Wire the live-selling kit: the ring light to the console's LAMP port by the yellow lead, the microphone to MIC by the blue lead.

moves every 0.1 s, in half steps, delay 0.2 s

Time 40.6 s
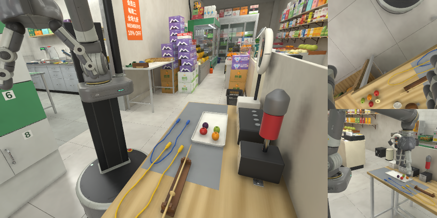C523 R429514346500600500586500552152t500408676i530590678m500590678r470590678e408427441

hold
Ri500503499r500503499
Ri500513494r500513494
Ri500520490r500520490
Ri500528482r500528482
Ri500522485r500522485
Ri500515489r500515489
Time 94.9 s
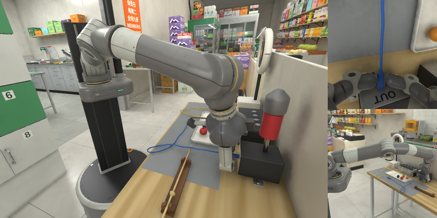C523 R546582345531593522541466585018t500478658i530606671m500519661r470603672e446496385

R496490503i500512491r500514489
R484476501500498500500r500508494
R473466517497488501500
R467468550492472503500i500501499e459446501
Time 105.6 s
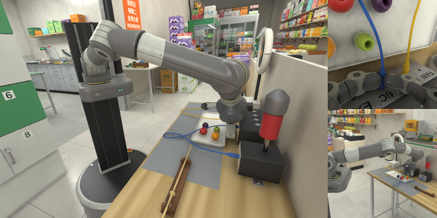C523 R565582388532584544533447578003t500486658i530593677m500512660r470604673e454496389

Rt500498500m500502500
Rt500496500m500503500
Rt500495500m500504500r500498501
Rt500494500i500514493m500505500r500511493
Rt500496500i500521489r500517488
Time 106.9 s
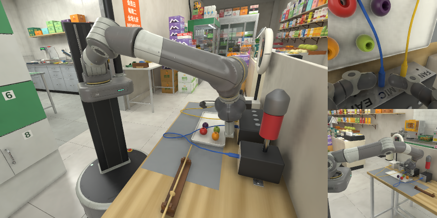C523 R561578387532584543534447578017t500479658i530624658m500519660r470620661e449489388

R423436530477500510500t500483504m500520508
R427444532476500512500t500481513m500519515
R438454528480500512500t500484515m500513513
R456466520486498509500m500509509
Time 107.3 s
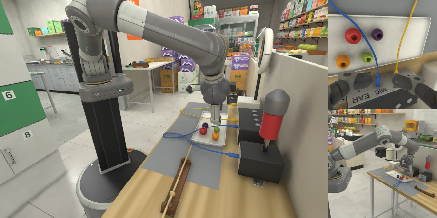C523 R546565391527592530537462585043t500467660i530624657m500533665r470622659e437465395

R471478512493498505500
R486490506498500504500
hold
R502500501
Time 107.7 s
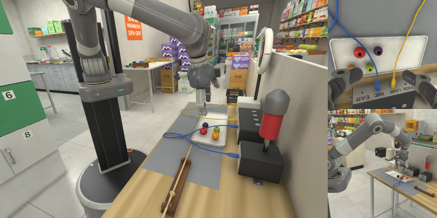C523 R537558395522595521538472588069t500453674i530624657m500546677r470623658e432456401

hold
Rt500499500
Rt500499500
hold
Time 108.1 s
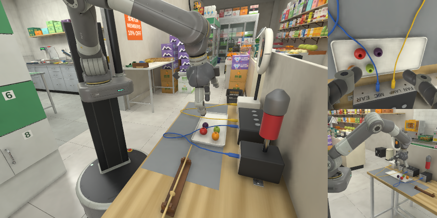C523 R537558395522595521538472588069t500453674i530624657m500546677r470623658e433456401

hold
hold
hold
hold
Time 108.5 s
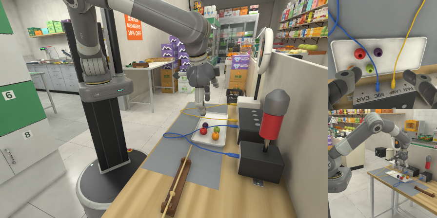C523 R537558395522595521538472588070t500452674i530624657m500546677r470623658e433456401

hold
hold
hold
hold
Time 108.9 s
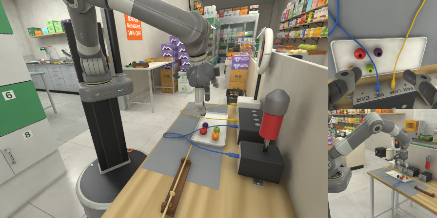C523 R537558395522595521538472588070t500452674i530624657m500546677r470623658e433456401

done
